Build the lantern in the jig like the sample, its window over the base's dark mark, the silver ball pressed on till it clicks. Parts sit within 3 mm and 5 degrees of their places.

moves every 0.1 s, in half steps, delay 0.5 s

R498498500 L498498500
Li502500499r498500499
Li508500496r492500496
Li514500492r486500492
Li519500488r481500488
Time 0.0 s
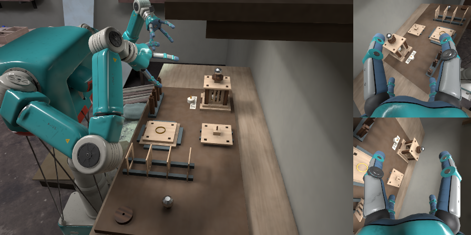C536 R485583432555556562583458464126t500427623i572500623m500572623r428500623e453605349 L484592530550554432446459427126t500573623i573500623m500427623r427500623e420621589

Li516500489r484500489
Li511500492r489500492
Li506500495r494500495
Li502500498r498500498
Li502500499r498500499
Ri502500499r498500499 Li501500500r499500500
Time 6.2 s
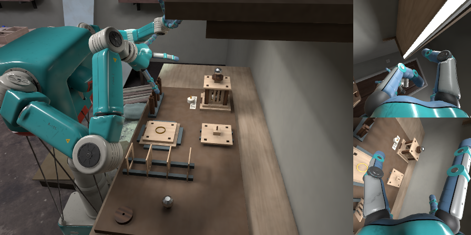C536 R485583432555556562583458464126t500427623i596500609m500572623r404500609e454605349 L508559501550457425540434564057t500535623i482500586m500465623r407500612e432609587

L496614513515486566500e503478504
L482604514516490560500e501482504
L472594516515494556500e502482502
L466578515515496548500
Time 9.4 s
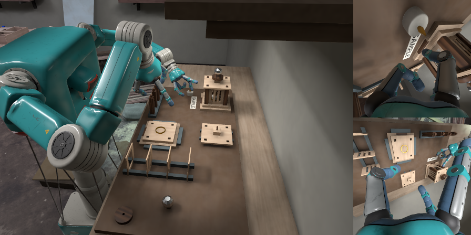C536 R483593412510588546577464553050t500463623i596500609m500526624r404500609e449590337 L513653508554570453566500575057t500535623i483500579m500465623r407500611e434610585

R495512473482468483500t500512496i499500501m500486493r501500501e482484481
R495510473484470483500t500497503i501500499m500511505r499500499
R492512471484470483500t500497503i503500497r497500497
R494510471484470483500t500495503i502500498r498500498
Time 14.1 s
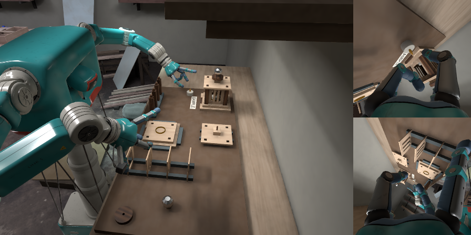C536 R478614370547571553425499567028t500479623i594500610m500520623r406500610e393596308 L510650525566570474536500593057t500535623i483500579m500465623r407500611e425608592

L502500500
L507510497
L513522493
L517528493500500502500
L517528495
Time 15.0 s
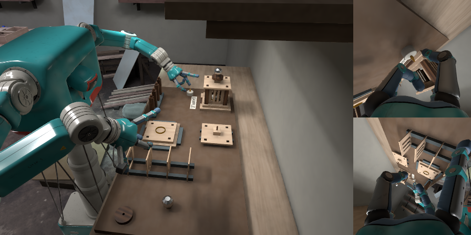C536 R478614370547571553425499567028t500479623i594500610m500520623r406500610e393596308 L513656523566570474536500593057t500535623i483500579m500465623r407500611e427612589

hold
hold
Lt500486500m500512500
hold
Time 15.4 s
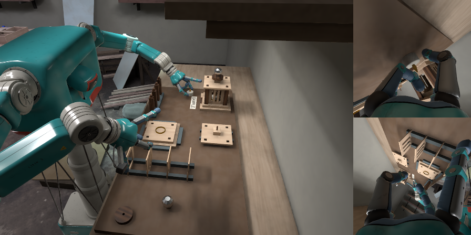C536 R478614370547571553425499567028t500479623i594500610m500520623r406500610e393596308 L516662522566571474536500593057t500535623i483500579m500465623r407500611e429616586

Lm500512500
Lm500506500
Lm500504500
Lt500498499m500505499
Lt500497498m500507498
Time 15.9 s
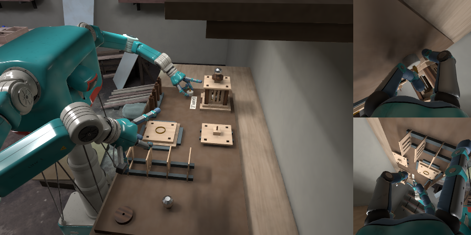C536 R478614370547571553425499567028t500479623i594500610m500520623r406500610e393596308 L516662522566571474536500593053t500533624i483500579m500467623r407500611e429616586

Lt500496497m500508497
Lt500495497m500509496
Lt500494497m500509496
Lt500493498m500509496
hold
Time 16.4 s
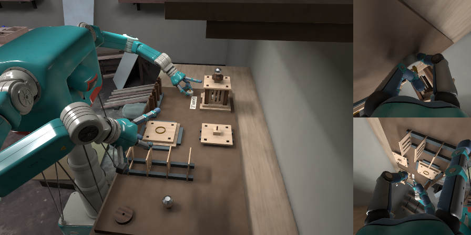C536 R478614370547571553425499567028t500479623i594500610m500520623r406500610e393596308 L516662522566571474536500593033t500523624i483500579m500477624r407500611e429616586

L498494500
L488470500
L480440502
L484414499
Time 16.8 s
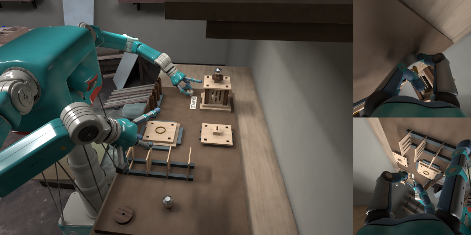C536 R478614370547571553425499567028t500479623i594500610m500520623r406500610e393596308 L516662522566571474536500593031t500523623i483500579m500478623r407500611e429616586

L493398493
L488402470
L479420443
L470448418
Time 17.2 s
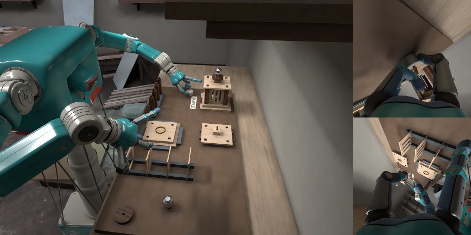C536 R479614370547571553425499567028t500479623i594500610m500520623r406500610e393596308 L515660522566571474536500593031t500522623i483500579m500478623r407500611e429615587

L465474403
L461490395
L461496395
L462498397498500500500
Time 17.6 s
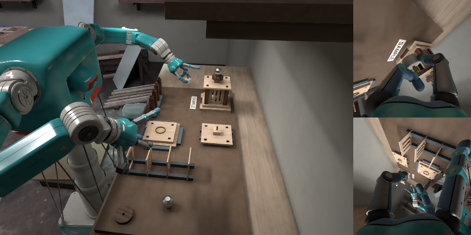C536 R478614370547571553425499567028t500479623i594500610m500520623r406500610e393596308 L513640520566571474536500593031t500522623i483500579m500478623r407500611e431605589

L461498395
L461498395
L459498396
L460498398
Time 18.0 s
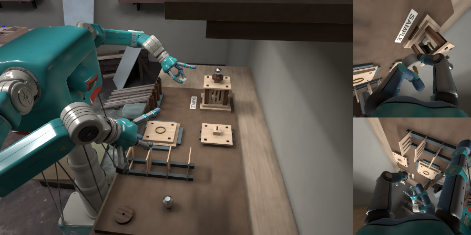C536 R479614370547571553425499567028t500479623i594500610m500520623r406500610e393596308 L506633500566571474536500593031t500522623i483500579m500478623r407500611e442608579

L462498397
L462500397
L462502397
L462514399
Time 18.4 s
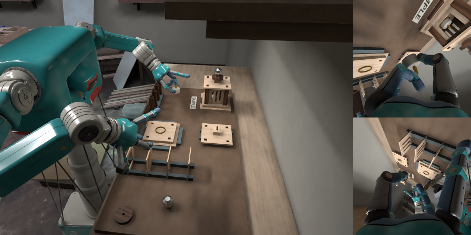C536 R478614370547571553425499567028t500479623i594500610m500520623r406500610e393596308 L498633477566571474536501593031t500522623i483500579m500478623r407500611e454613560

L464530409498502500500
L477552443
L490568482
L498562498
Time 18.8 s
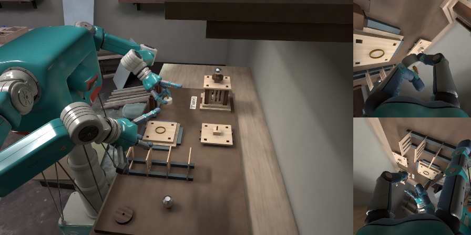C536 R479614370547571553425499567028t500479623i594500610m500520623r406500610e393596308 L489634455566571474536501593031t500522623i483500579m500478623r407500611e461616538

L500542502
L498520500
hold
hold
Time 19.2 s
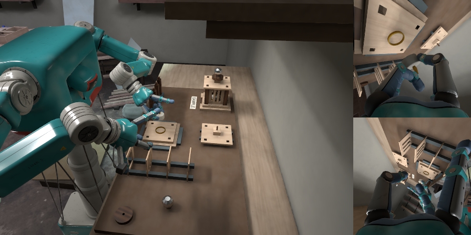C536 R478614370547571553425499567028t500479623i594500610m500520623r406500610e393596308 L482641436566571473537501593031t500522623i483500579m500478623r407500611e460619520

hold
hold
L500502502
L500506502502498500500
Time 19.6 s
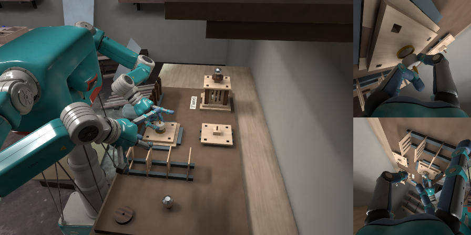C536 R478614370547571553425499567028t500479623i594500610m500520623r406500610e393596308 L482651436565571473537501593031t500522623i483500579m500478623r407500611e458624521

L500508502
L500508500502500500500
L500510500
L498510500
L498508500
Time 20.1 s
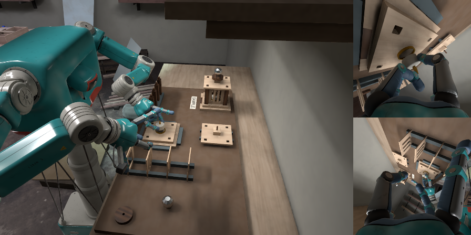C536 R478614370547571553425499567028t500479623i594500610m500520623r406500610e393596308 L482651437565571473537501593031t500522623i483500579m500478623r406500611e457624522

hold
hold
L498498500
hold
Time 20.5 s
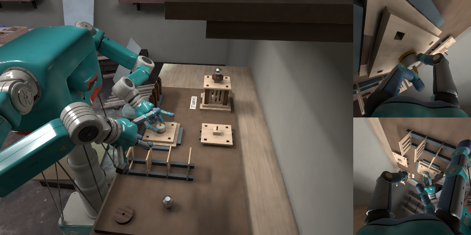C536 R478614370547571553425499567028t500479623i594500610m500520623r406500610e393596308 L483654437566571474536500593031t500522623i483500579m500478623r406500611e457625521

Lt500511500m500490500
Lt500520499m500489500
Lt500519498m500489499
Lt500511499m500488499
Lt500499500m500494500
Lt500495502m500498501
Lt500494501
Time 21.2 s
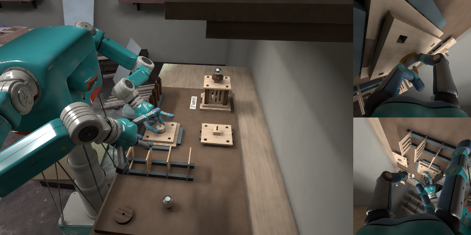C536 R478614370547571553425499567028t500479623i594500610m500520623r406500610e393596308 L482655437566571474536500593033t500523623i483500579m500477623r406500611e457625521

hold
hold
Lr498500498
hold
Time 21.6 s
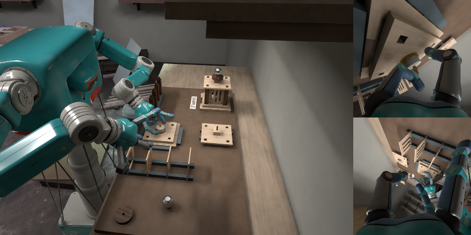C536 R478614370547571553425499567028t500479623i594500610m500520623r406500610e393596308 L482655437566571474536500593063t500541622i483500579m500464622r406500611e457625521

hold
L487474507
L474450511
L470434514
L474430511
L481442508
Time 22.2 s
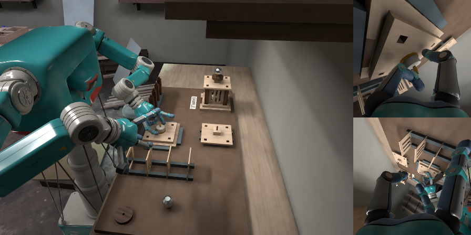C536 R478614370547571553425499567028t500479623i594500610m500520623r406500610e393596308 L482655437566571474536500593056t500535623i483500579m500465623r406500611e457625521

L489460504
L494478501
hold
hold
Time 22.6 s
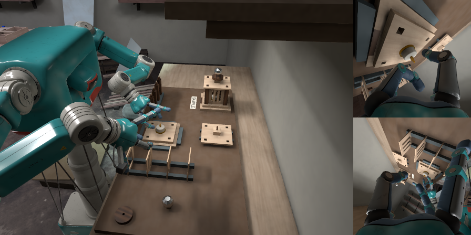C536 R478614370547571553425499567028t500479623i594500610m500520623r406500610e393596308 L478646439566571474537500593056t500535623i483500579m500465623r407500611e458623521

hold
L500472500500508500500t500495500i530500540m500505500r497500497
L500442502500518500500i589500544
L500424512500528502500i612500522m500505500
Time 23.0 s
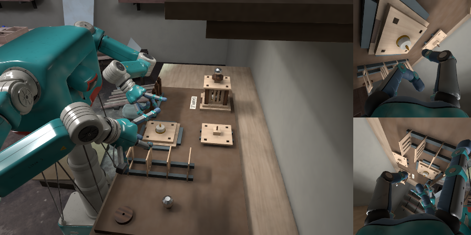C536 R478614370547571553425499567028t500479623i594500610m500520623r406500610e393596308 L476637440566571474537500593056t500535623i483500579m500465623r407500611e460620520

L499420527502532502500t500496499i593500495m500506498
L500434553502536500500t500486495i546500483m500520492r499500499
L502456575500536500500t500496499i517500489m500507498r497500497
L504478593500536502500t500489496i503500498m500516494r499500499
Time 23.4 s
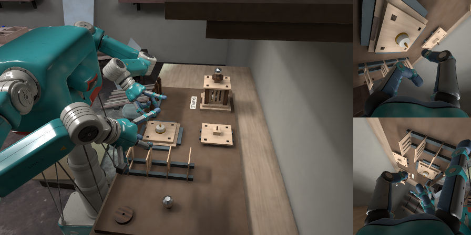C536 R478614370547571553425499567028t500479623i594500610m500520623r406500610e393596308 L476634440564571472540500592052t500533623i490500599m500467623r407500611e460619520

L504488603502536500500t500507503i504500497m500490504r495500495e459506636
L502494606502536500500e443506635
L500496606502534500500e430498632
L502498606502534500500r497500497e420490621
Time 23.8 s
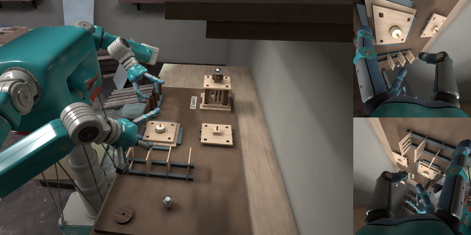C536 R478614370547571553425499567028t500479623i594500610m500520623r406500610e393596308 L476619447555572457562500579031t500523621i591500613m500479620r408500612e464611531

L502498606502534502500r497500497e415488608
L504498605502534502500
L502498607502536502500
L502498606502536500500
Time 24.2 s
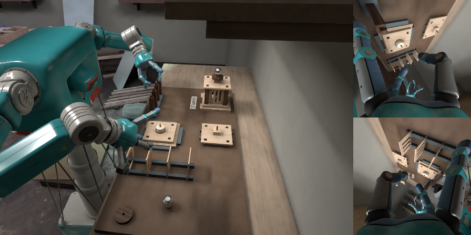C536 R479614370547571553425499567028t500479623i594500610m500520623r406500610e393597308 L477617469541573445580500560038t500527623i596500609m500475622r407500611e456611559

L502498606500536500500
L501502602502536502500
L503508599502536502500
L501526581502538500500
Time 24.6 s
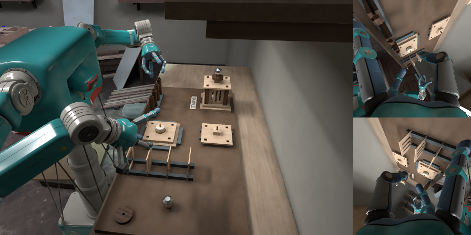C536 R478614370547571553425499567028t500479623i594500610m500520623r406500610e393597308 L477617492526573437593500538043t500529623i596500609m500472623r407500612e438608583

L500546561502536500500
L499560527502526500500
L499562496500516500500
L497550482500508500500
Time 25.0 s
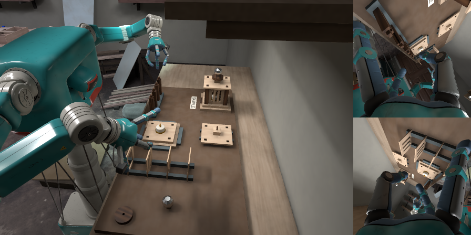C536 R478614370547571553425499567028t500479623i594500610m500520623r406500610e393597308 L477617515508574433599500513044t500529623i596500609m500472623r407500612e423605594

L497530484
L498514490
hold
hold
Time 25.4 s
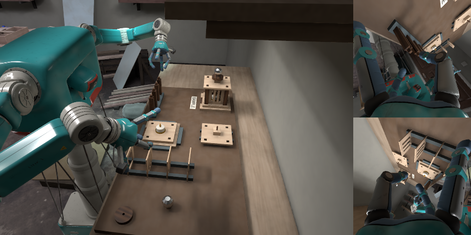C536 R478614370547571553425499567028t500479623i594500610m500520623r406500610e393597308 L477628525493574433600501490044t500529623i596500609m500472623r408500612e420609594

hold
L497508494t500495500m500504500
L498520488
L497526486t500495500m500504500
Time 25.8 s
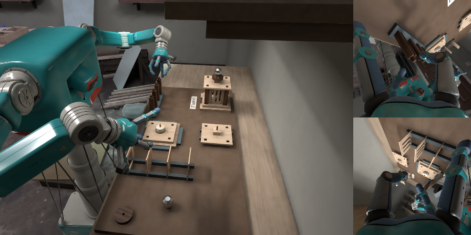C536 R478614370547571553425499567028t500479623i594500610m500520623r406500610e393597308 L477635523491574433599501488044t500529623i596500609m500472623r408500612e420613592

L497526486498500502500t500495500m500504500
L497522486t500495500m500504500
L498516490t500495500m500504500
Lt500495500m500504500
Lt500495500m500504500
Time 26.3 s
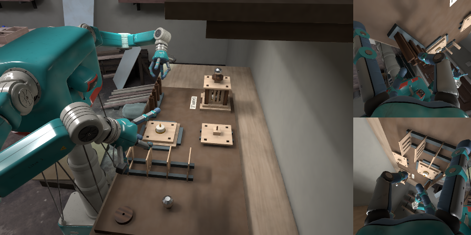C536 R478614370547571553425499567028t500479623i594500610m500520623r406500610e393597308 L477638521492574433599501488037t500525623i596500609m500474623r408500612e420615592

Lt500495500m500504500
Lt500495500m500504500
Lt500495500m500504500
Lt500495500m500505500
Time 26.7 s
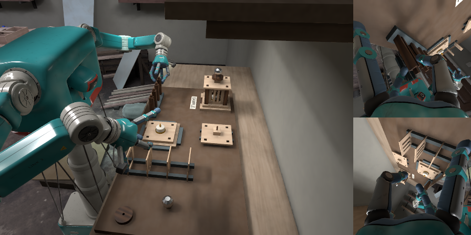C536 R478614370547571553425499567028t500479623i594500610m500520623r406500610e393597308 L476642519491574433599502488027t500519623i596500609m500479623r408500612e420618590

Lt500497498m500505498
Lt500492495i498500502m500513493r499500499
Lt500488491i495500504m500520488r502500501
Lt500487492i494500505r504500503
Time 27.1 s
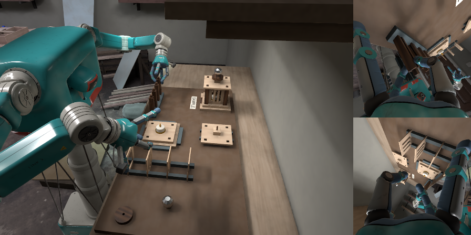C536 R478614370547571553425499567028t500479623i594500610m500520623r406500610e393597308 L476642519491574433599502488018t500513623i596500609m500482623r408500612e420618590

L500494498t500487493i495500504r504500503
L498470498i495500504r503500502
L498440500500496500500i495500504
L498414500500486500500i494500504
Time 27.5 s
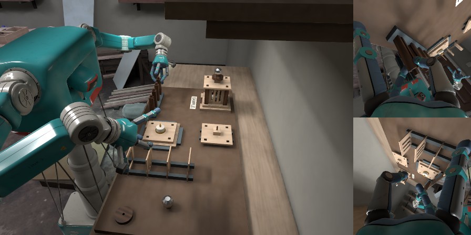C536 R478614370547571553425499567028t500479623i594500610m500520623r406500610e393597308 L476642519491574433599501488014t500512623i595500609m500484623r408500612e420618590

L498398498502474500500
L496400489502466500500
L495410476500464500500i497500502r498500499
L493432454498464500500i496500502
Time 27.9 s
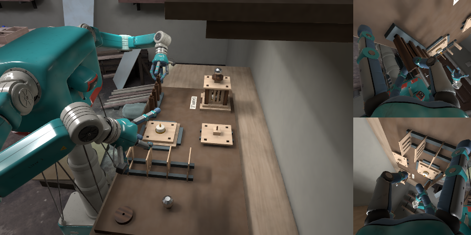C536 R479614370547571553425499567028t500479623i594500610m500520623r406500610e393597308 L476638518491574433599501488013t500511623i589500614m500485622r416500618e421617590

L493450434498464500500
L492470414500464500500
L491484402500464500500i497500501m500518491
L490494396498464500500
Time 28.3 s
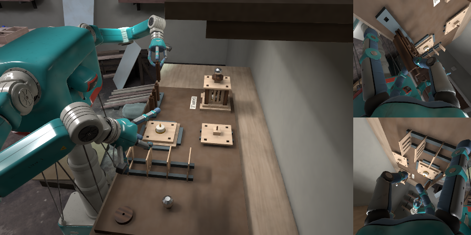C536 R478614370547571553425499567028t500479623i594500610m500520623r406500610e393597308 L477618517505575433600501509013t500511623i584500618m500485622r418500619e422608594

L490496394498464500500i496500502
L490496394498464500500
L489498392498464502500
L489498392498464502500
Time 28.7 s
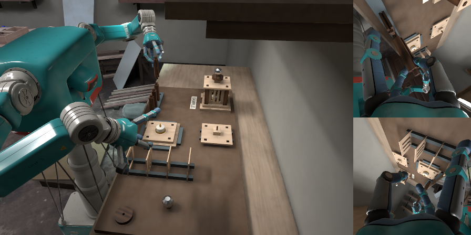C536 R478614370547571553425499567028t500479623i594500610m500520623r406500610e393597308 L476609501523575437594501535013t500511623i580500620m500485622r416500618e429601592

L489498392498462500500e580488354
L489496392498462500500e564486347
L489498392500464500500e545482345
L488500394500466500500e526462352
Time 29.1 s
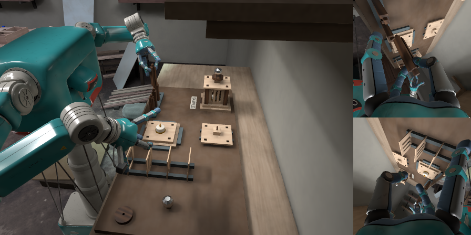C536 R478614370547571553425499567028t500479623i594500610m500520623r406500610e393597308 L474609478538574445581501558013t500511623i576500622m500485623r416500618e448599577

L486502395498464500500e515436369
L489512402498464500500e501418380
L492526414500464500500e489434388
L493548440500464500500e484464407
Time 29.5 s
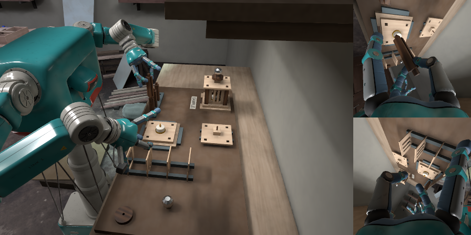C536 R479614370547571553425499567028t500479623i594500610m500520623r406500610e393597308 L473609455552574457562501578013t500511623i576500622m500485623r416500618e465596546

L495570464498464500500e482504428
L497578484498472500500e487534454
L497574496498480500500
L498558502500490500500
